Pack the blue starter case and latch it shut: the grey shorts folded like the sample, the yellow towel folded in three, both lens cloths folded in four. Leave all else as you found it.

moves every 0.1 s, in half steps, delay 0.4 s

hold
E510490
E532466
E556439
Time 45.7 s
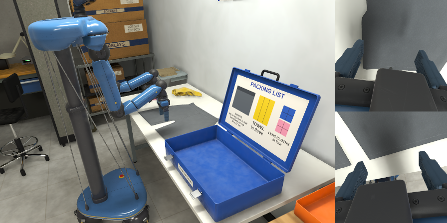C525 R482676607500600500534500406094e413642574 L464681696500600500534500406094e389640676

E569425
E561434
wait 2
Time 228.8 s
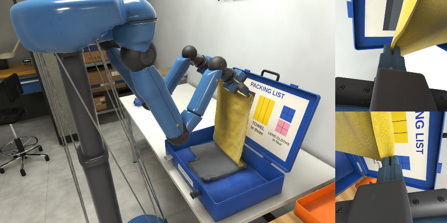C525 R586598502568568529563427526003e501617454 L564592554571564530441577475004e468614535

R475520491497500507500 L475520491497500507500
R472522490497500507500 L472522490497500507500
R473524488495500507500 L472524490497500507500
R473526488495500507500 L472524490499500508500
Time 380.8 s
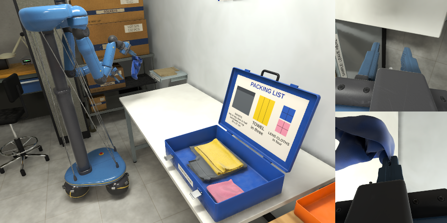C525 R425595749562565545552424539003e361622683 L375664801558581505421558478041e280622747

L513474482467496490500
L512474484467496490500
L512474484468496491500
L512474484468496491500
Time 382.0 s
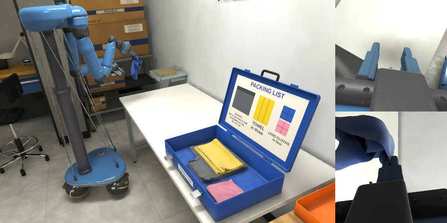C525 R425595749562565545552424539003e361622683 L383646791576551461438541433041e288623751

L505484491482498494500
L503490495490500497500
hold
L500498500498500499500
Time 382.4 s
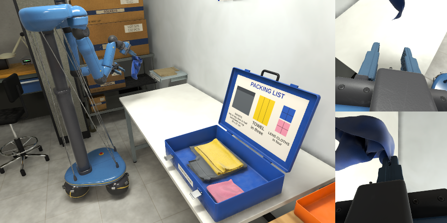C525 R425595749562565545552424539003e361622683 L385641788580538454442530424041e289623752

hold
hold
L502500501501502498500
L504502500505506496497
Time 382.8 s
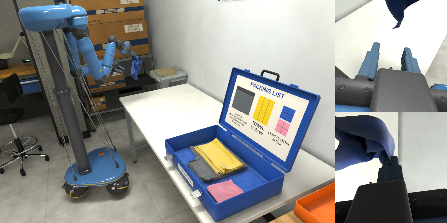C525 R425595749562565545552424539003e361622683 L386639787582531452444524421041e289623752

L511506502507512492500
L516508500509516489500
L519508499511520485500
L522510499512522484500
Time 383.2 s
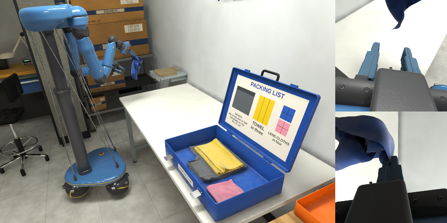C525 R425595749562565545552424539003e361622683 L386639787582530451443525422041e290623753

L523510497512524484496
L522510494512524484500
L521510491513524482500
L521510491513524482496
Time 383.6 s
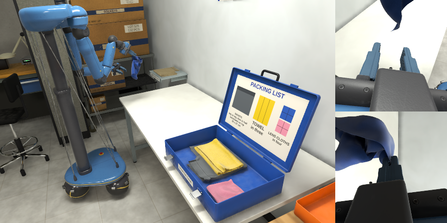C525 R425595749562565545552424539003e361622683 L390641787577527442436537432038e295624760

L521510491512524484500
L522508490512524484500
L523508488512524484500
L521510487513524482496
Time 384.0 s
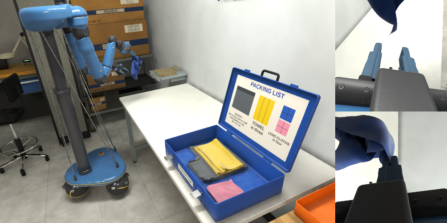C525 R425595749562565545552424539003e361622683 L395643786568523431431551449030e302623768

L523510484513524482500
L523510481513524485500
L525508477513524485500
L526508476512524484497
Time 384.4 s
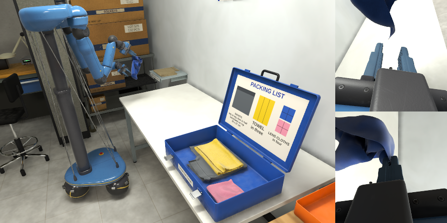C525 R425595749562565545552424539003e361622683 L400645783557521421431564467026e311621775

L523508476511520485500
L518508481510518487500
L512504486508512491500
L509502492506506494500
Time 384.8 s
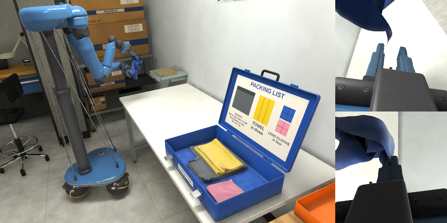C525 R425595749562565545552424539003e361622683 L404647780546523414435574484026e317619779

L503502495502504497500
hold
hold
hold
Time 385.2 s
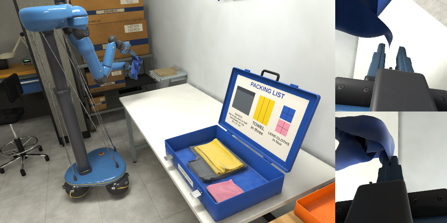C525 R425595749562565545552424539003e361622683 L409649775536525410442581499023e325616782

hold
hold
hold
hold
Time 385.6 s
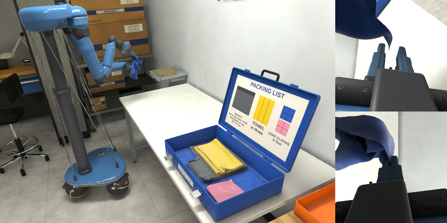C525 R425595749562565545552424539003e361622683 L409649775535525410442582500023e326615782

hold
hold
hold
L501500498
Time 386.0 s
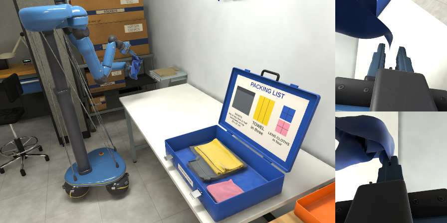C525 R425595749562565545552424539003e361622683 L409649775535525410442582500023e326615782

L501500494
L504502489
L506504485
L506504482
L508504479
L508506479
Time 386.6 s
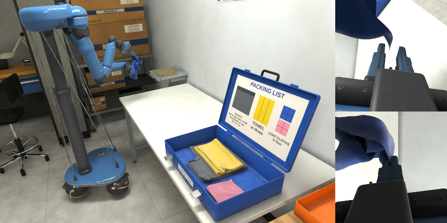C525 R425595749562565545552424539003e361622683 L410649774535525410442582500023e326616782

L508506479499500502500
L507506481
L505504484
L503502488
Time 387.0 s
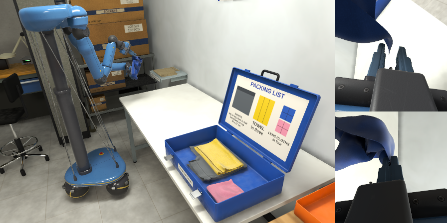C525 R425595749562565545552424539003e361622683 L411650770535525410442582500023e326616780

L502500492
hold
L500500500
hold
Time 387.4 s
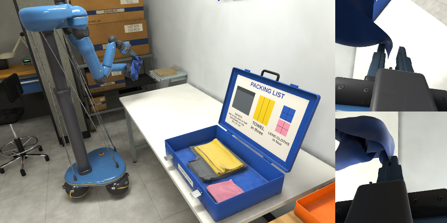C525 R425595749562565545552424539003e361622683 L413652766535525410442581500023e326616779

hold
L500500500500500500496
hold
L500498500500500500496
hold
L500500500500500500496
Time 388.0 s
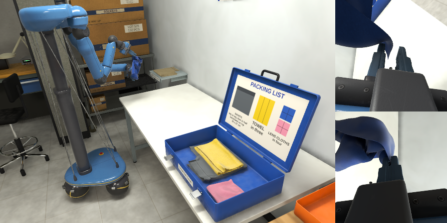C525 R425595749562565545552424539003e361622683 L413652765535525410442581500023e326616779

L500500500
hold
hold
hold
L500500496
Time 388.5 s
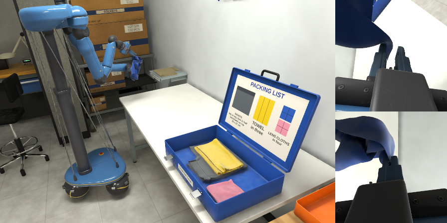C525 R425595749562565545552424539003e361622683 L413652765535525410442581500019e326616779

L501500494
L502502492
L502502492
L501502494
L501502494500500500496
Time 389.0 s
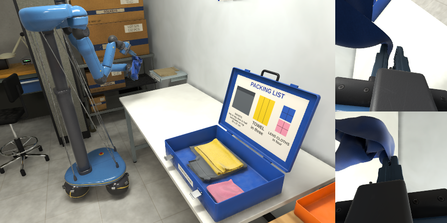C525 R425595749562565545552424539003e361622683 L413652765535525410442581500014e326616779

hold
L501500498500500500496
L501500498
L501500498500500500497
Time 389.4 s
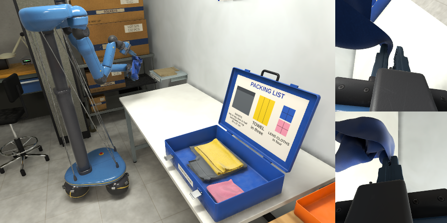C525 R425595749562565545552424539003e361622683 L414652763535525410442581500014e327616778

hold
L500498500500500500497
hold
hold
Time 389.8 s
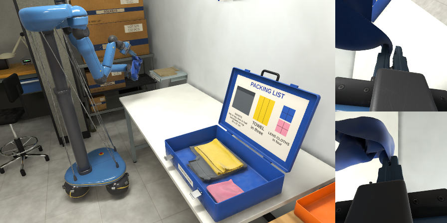C525 R425595749562565545552424539003e361622683 L414653763535525410442581500010e327616778

L498500499
hold
L500500500500500500505
hold
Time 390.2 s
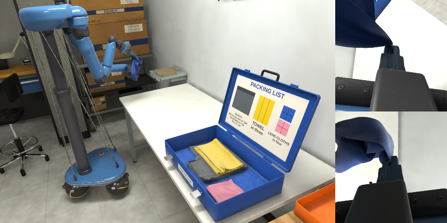C525 R425595749562565545552424539003e361622683 L414652763535525410442581500002e327616778

hold
hold
hold
hold
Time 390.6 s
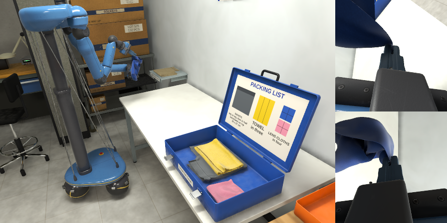C525 R425595749562565545552424539003e361622683 L414653763535525410442581500002e327616778

hold
hold
hold
hold
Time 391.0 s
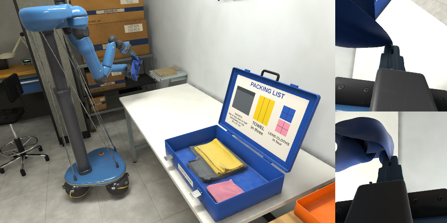C525 R425595749562565545552424539003e361622683 L414653763535525410442581500002e327616778

hold
hold
hold
hold
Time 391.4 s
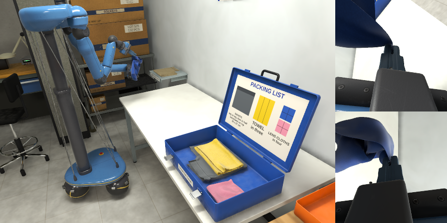C525 R425595749562565545552424539003e361622683 L414653763535525410442581500002e327616778

R501504498503500502500 L497496505503496499500
R503508495505500503500 L496490511504492500500
R504516489511502504500 L494482522507488500500
R505522484517504507500 L492474530512484500500
R507528481520504509500 L491468536513480501500
R508532482522504510500 L491466539513478501500
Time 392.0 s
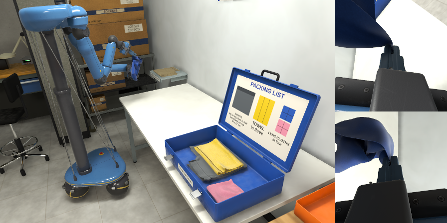C525 R425596749561565546552424538003e361622683 L414652763536525410442581500002e326616777

R507534483523504511500 L492464537515476502500
R508534486523504511500 L493462535515476502500
R507534488522504510500 L495462532514476499500
R508534491522504510500 L497462529514476499500
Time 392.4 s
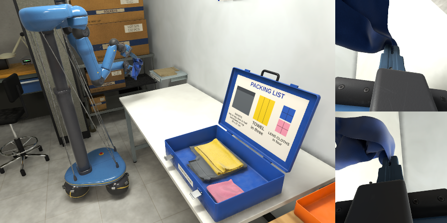C525 R427602745558562553558423526003e355624672 L412646771548534419441581499002e316620774

R507534492523504511500 L497462526516474500500
R507532492523504511500 L499462522516474500500
R505532496523506511500 L501462519515476502500
R504532498523506511500 L501460514515476502500
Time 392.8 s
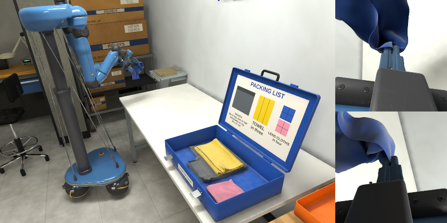C525 R428609742555557561565425511002e347624664 L411638778562543434441581498002e309622770

R504534500521502512500 L500458512514478499500
R503534502520502514500 L502458508512480500500
R501534505518500517500 L505460503511482502500
R500534507518500517500 L507458500510484499500
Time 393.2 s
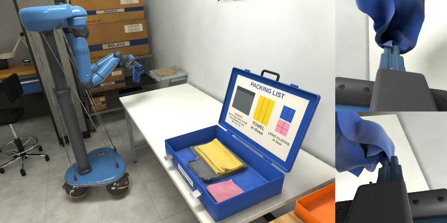C525 R430617741552550569572431495002e339623660 L410629783572551453441580496002e305623767

R502532508518500517500 L510458499510484499500
R499532509515498518500 L509458496509484501500
R500532512515498518500 L511456493509484501500
R499532513517498519500 L513456489509484501500
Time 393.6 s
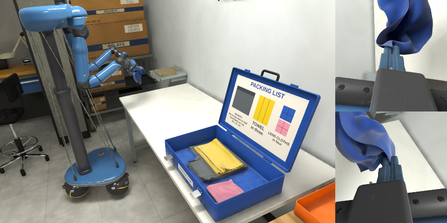C525 R430624742547545576580441485002e337623660 L411620785578555469441581495002e304623765

R498532515517498519500 L514458487509484501500
R497534517518500517500 L515456486509486501500
R498532520518500517500 L517456482509486501500
R497532521515498518500 L519456479510484499500
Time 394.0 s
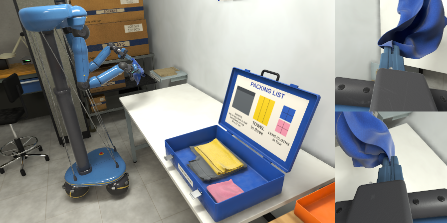C525 R431632745540541582587455480002e337623661 L413611784581557483442581493002e307623765

R496532523515498518500 L522456474510484499500
R496530523517498519500 L523454472509484501500
R496528523516498516500 L521458473507486500500
R497524521513500514500 L517466475507488500500
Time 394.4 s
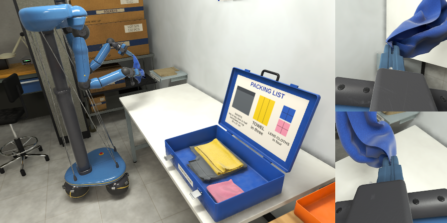C525 R430639749534536587593471475002e339623662 L417601780582558497442581492002e314622765

R496516514508500509500 L514476480504492500500
R497508510506500506500 L507484488502496501500
L503492495
hold
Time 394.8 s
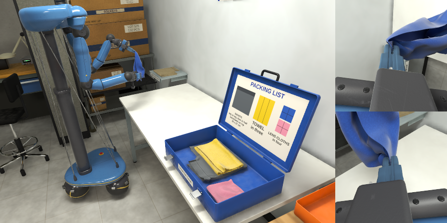C525 R429646754529529591596487474002e342623663 L422592774581557510444582491002e324619762

R498500499
hold
hold
R500500500
